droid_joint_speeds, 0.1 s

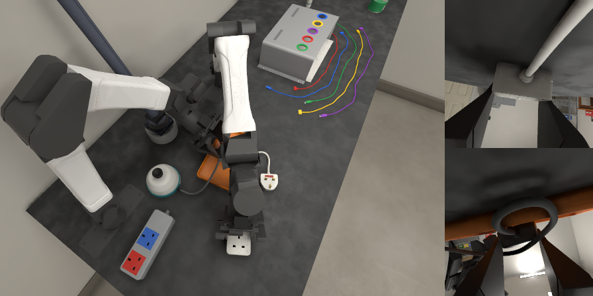R joints 84 14 120 33 149 77, 219 25 838, 87 3 -50, -2 100 3, 50. L joints 53 37 88 8 84 -7, 386 -160 824, 35 -65 -68, 89 46 1, 59. Camera 394 -227 1413, -27 40 -88, 86 52 -3

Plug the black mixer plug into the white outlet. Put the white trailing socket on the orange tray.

[0.00, 0.00, 0.00, 0.00, 0.00, 0.00, 0.47, 0.00, 0.00, 0.00, 0.00, -0.03, -0.05, 0.27]
